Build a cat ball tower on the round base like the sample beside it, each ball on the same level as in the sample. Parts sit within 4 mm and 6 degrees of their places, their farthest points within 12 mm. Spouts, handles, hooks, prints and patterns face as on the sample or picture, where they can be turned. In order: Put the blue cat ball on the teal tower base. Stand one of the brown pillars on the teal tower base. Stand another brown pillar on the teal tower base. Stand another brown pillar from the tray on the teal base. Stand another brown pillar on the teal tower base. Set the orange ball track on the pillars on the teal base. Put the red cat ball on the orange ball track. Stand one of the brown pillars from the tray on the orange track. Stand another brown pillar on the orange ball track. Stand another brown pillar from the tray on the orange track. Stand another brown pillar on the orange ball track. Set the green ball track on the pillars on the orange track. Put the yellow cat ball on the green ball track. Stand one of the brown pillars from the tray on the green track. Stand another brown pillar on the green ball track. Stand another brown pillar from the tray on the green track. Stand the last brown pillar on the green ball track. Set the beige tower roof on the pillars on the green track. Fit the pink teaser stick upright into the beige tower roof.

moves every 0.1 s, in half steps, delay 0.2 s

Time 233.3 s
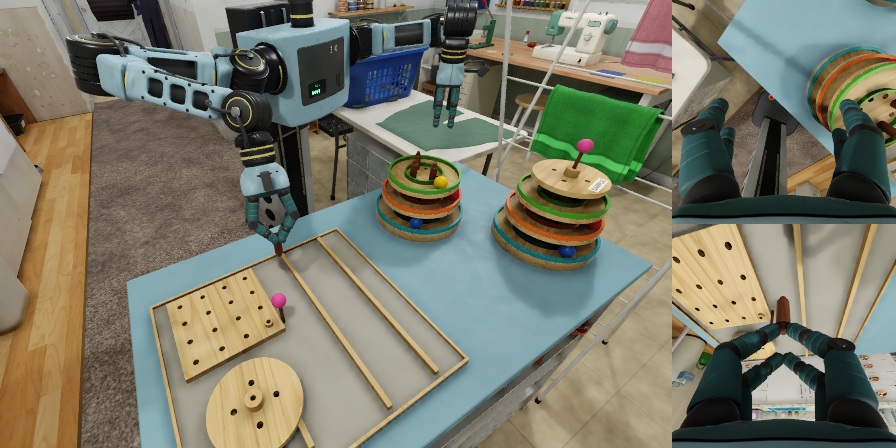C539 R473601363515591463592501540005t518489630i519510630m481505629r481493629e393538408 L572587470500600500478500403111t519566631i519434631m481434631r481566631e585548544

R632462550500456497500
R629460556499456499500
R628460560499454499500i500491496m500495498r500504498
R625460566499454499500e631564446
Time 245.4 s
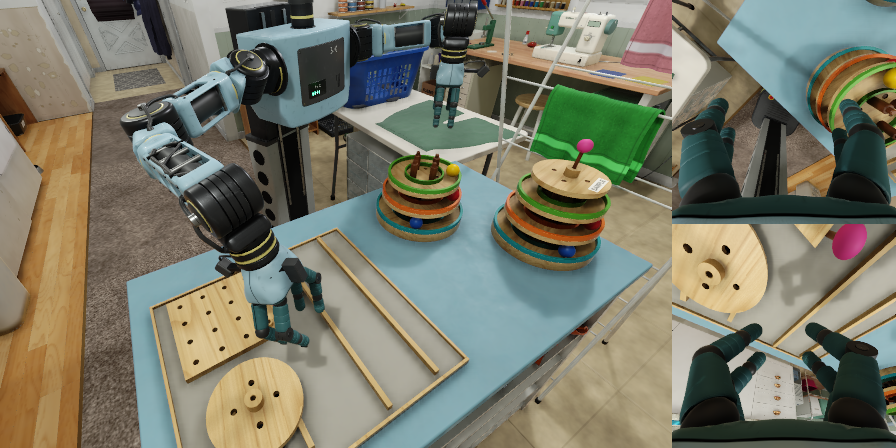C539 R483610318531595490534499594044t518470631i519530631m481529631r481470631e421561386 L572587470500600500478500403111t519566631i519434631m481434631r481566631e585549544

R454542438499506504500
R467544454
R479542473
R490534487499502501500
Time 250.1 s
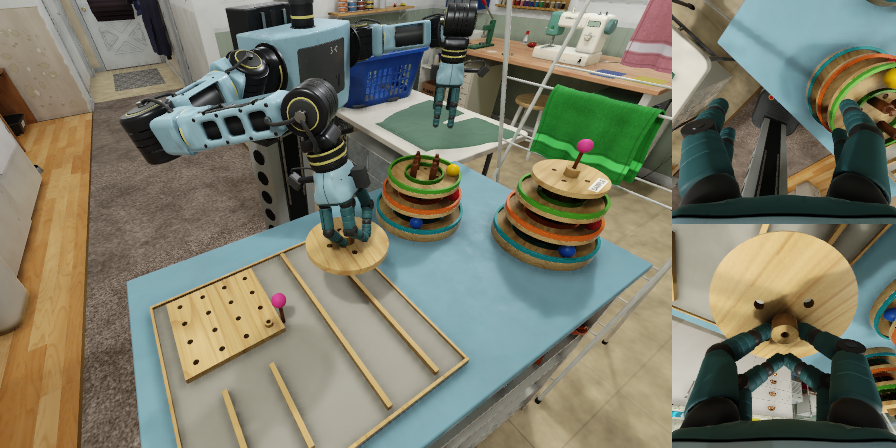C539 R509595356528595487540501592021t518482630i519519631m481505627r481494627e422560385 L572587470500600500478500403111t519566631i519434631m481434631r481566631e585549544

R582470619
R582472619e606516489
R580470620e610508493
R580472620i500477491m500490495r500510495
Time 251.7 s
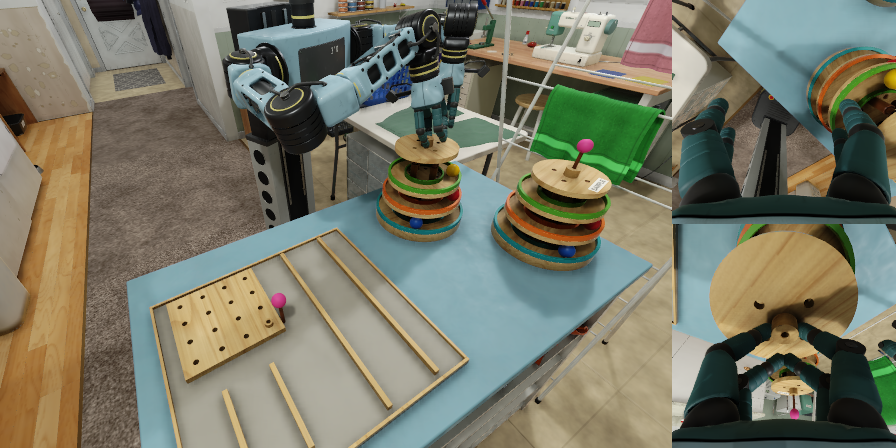C539 R556585425528595487539501592021t518482630i519520631m481505627r481494627e482558391 L573587470500600500478500403111t519566631i519434631m481434631r481566631e585549544

hold
R497502500
hold
hold
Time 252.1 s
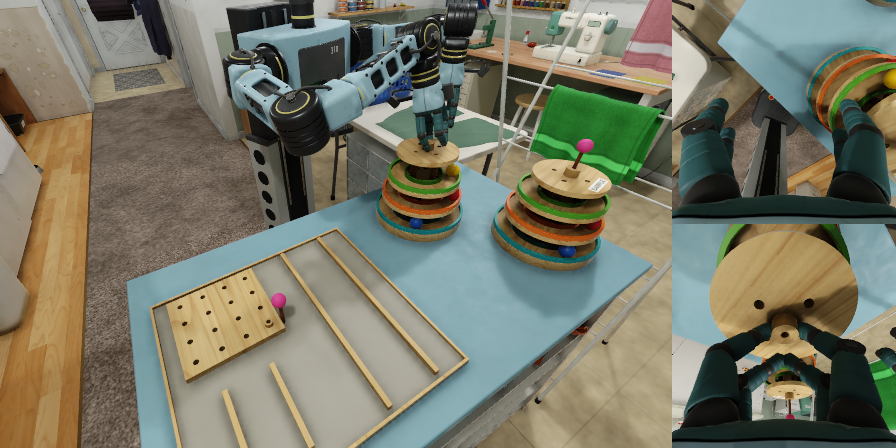C539 R558588427529595487539501592021t518482630i519520631m481505627r481494627e483560392 L573587470500600500478500403111t519566631i519434631m481434631r481566631e585549544

hold
R497504500504498501500
R499508499507496502500
R499514499
R499514499
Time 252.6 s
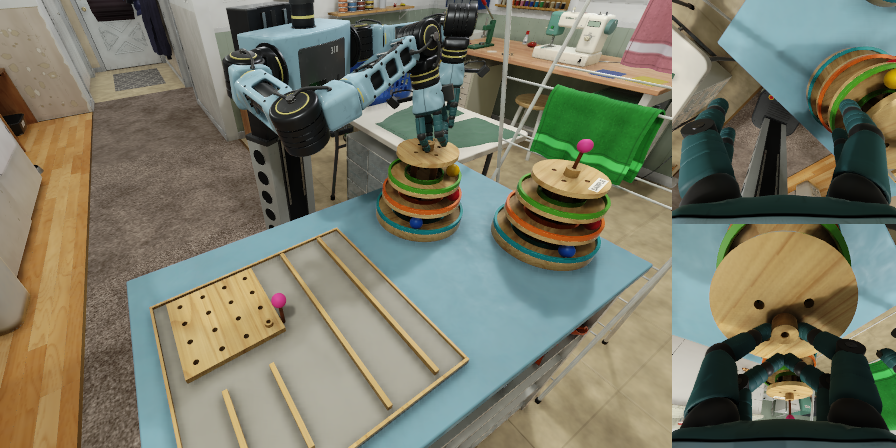C539 R558588426528595488538500592021t518482630i519520631m481505627r481494627e483560391 L573587470500600500478500403111t519566631i519434631m481434631r481566631e585549544

R497516500
R497516500
hold
R497506500
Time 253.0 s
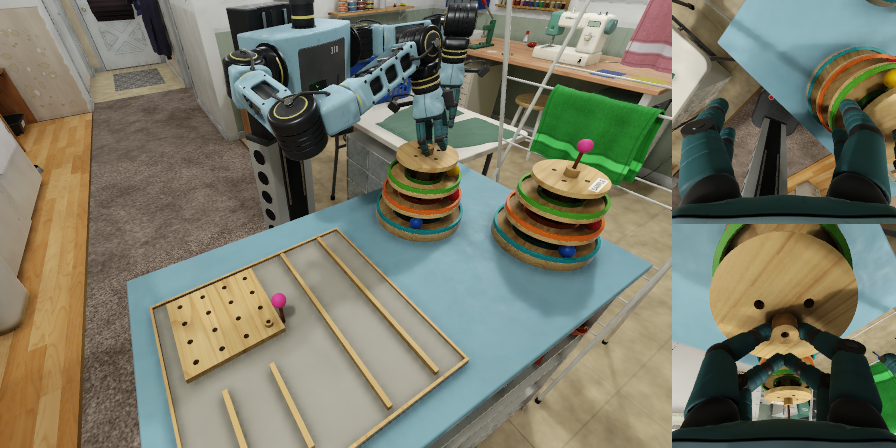C539 R558591426528596491537498593021t518482630i519519631m481505627r481494627e482562391 L573587470500600500478500403111t519566631i519434631m481434631r481566631e585549544

hold
hold
hold
R499506501
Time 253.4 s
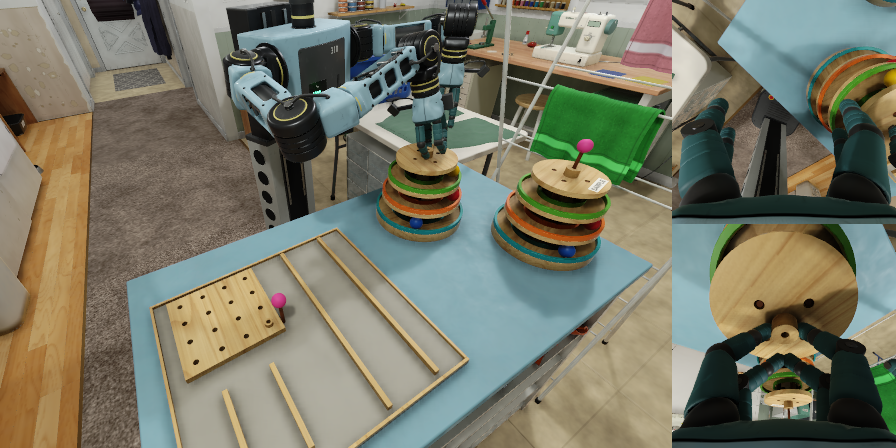C539 R558592426528596491537498593021t518482630i519519631m481505627r481494627e481562391 L573587470500600500478500403111t519566631i519434631m481434631r481566631e585549544

R499512501
R500518500
R501522499
R501524499
R501522499t500515495i500475490m500488494r500512494
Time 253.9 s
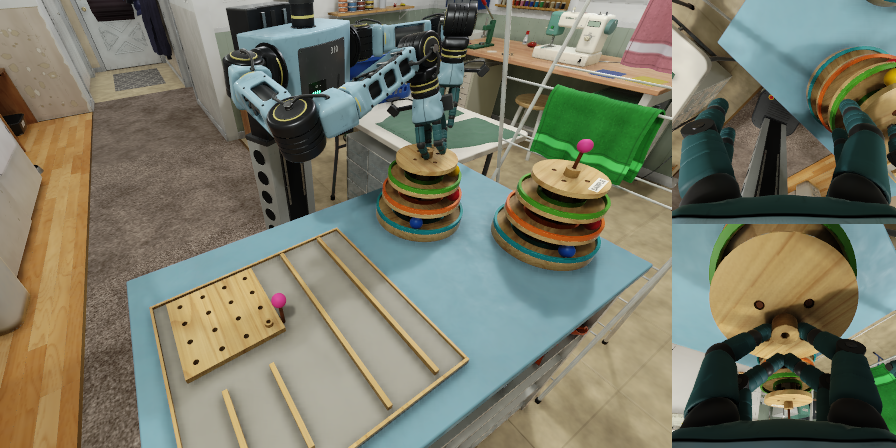C539 R558593426528596491537498593021t518483630i519520631m481505627r481494627e481563391 L572587471500600500478500403111t519566631i519434631m481434631r481566631e585548544

R500512500t501516494i500473489m500487493r500514493
R499502501t501517493i500471487m500485491r500515491
hold
R496500501r500515491
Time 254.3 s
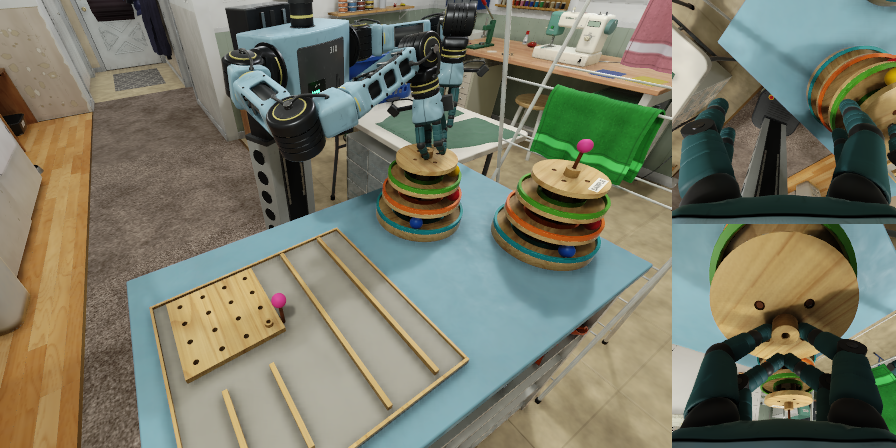C539 R558593426528596491537498593021t518483630i519520631m481505627r481494627e481563391 L572587471500600500478500403111t519566631i519434631m481434631r481566631e585549544

Rt500517493
hold
hold
hold
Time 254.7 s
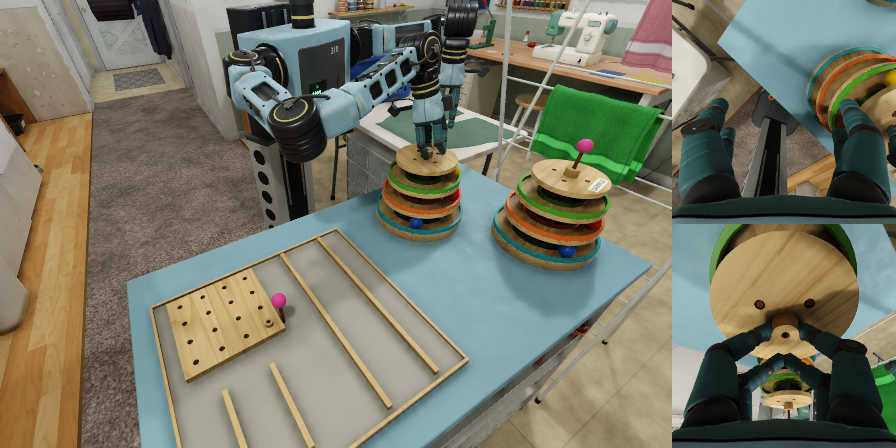C539 R558593426528596491537498593021t519483630i519520631m481505627r481495627e481563391 L573587470500600500478500403111t519566631i519434631m481434631r481566631e585549544

hold
hold
hold
hold
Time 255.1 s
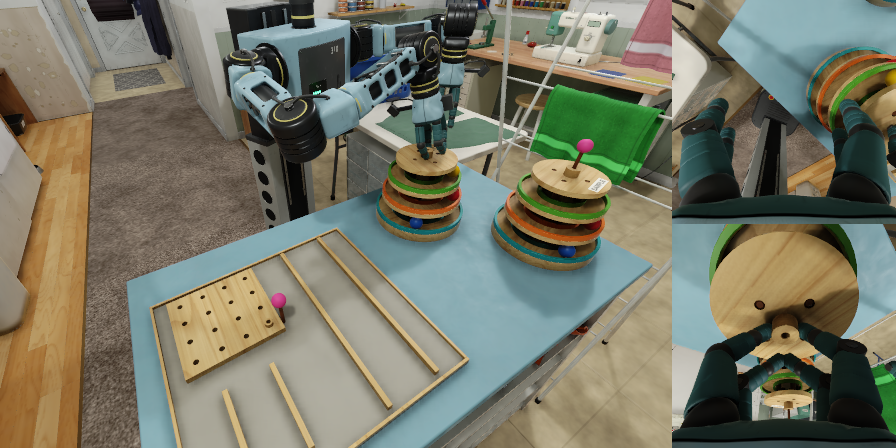C539 R558593426528596491537498593021t518483630i519520631m481505627r481495627e481563391 L573587470500600500478500403111t519566631i519434631m481434631r481566631e585549544

hold
hold
hold
hold
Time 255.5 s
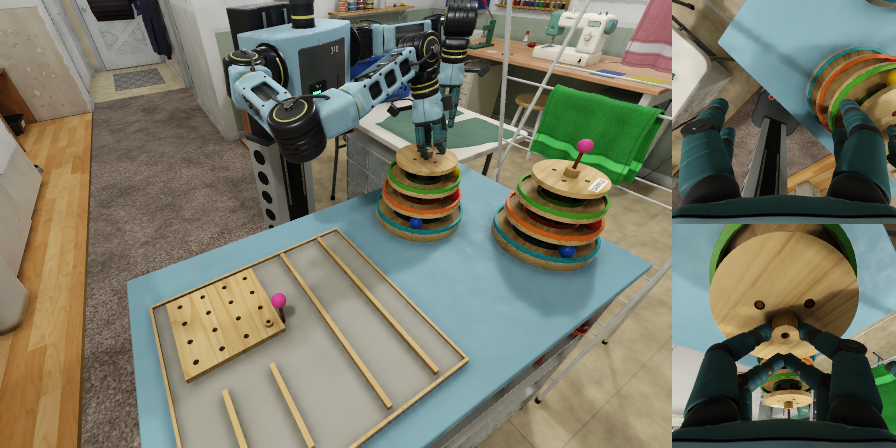C539 R558593426528596491537498593021t518483630i519520631m481505627r481495627e481563391 L573587470500600500478500403111t519566631i519434631m481434631r481566631e585549544

hold
hold
hold
hold
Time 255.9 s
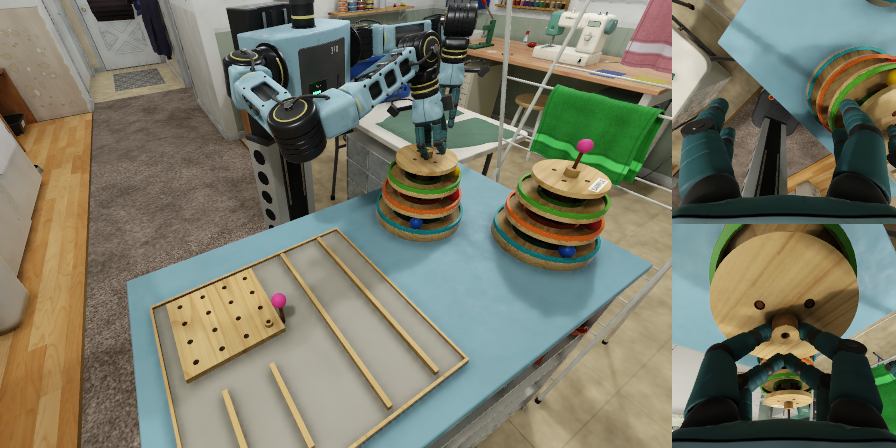C539 R557593426528596491537498593021t518483630i519520631m481505627r481495627e481563391 L573587470500600500478500403111t519566631i519434631m481434631r481566631e585549544

hold
R499500501t500511496i500482493m500491495r500509495
R499494501t500502499i500497499m500498499r500502499
R497478500t500498500i500502500m500502500r500498500
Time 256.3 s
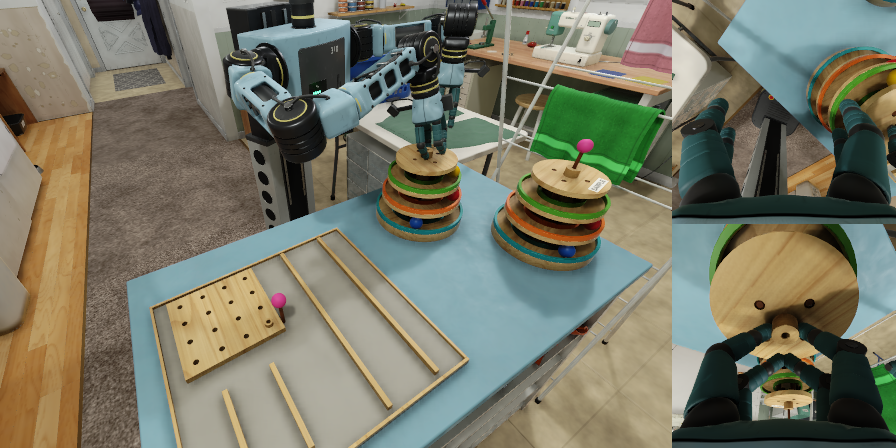C539 R557593426528596491537498593021t518483630i519520631m481505627r481495627e481563391 L573587470500600500478500403111t519566631i519434631m481434631r481566631e585549544

R494458497t500496500i500504500m500504500r500496500
R482444487500502500500t500492500i500508500m500512501r500488501
R467442471499506499500t500488501i500511500m500518503r500483503
R441456445499510499500t500493501i500506500m500517503r500483503
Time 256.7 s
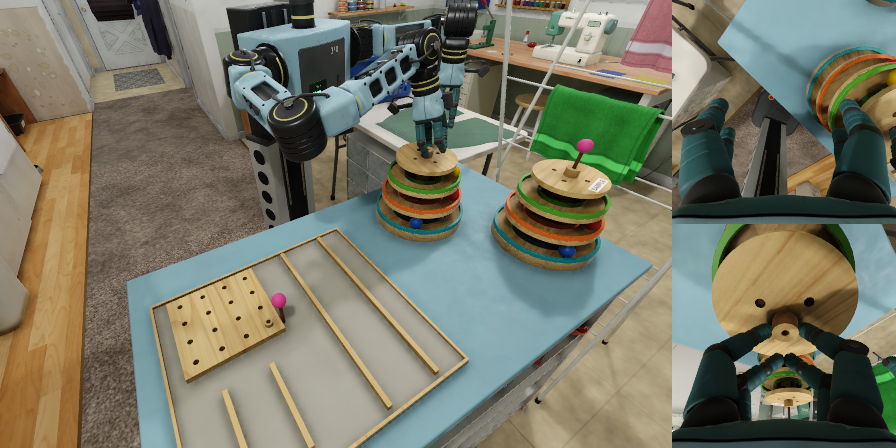C539 R557590426528596491537498593026t518481630i519523631m481508627r481492627e481562391 L573587470500600500478500403111t519566631i519434631m481434631r481566631e585549544

R422472422499516499500i500502500m500513502r500487502
R407492407497520500500r500492501e395498457
R398506401497522500500m500504501
R396516401496524499500
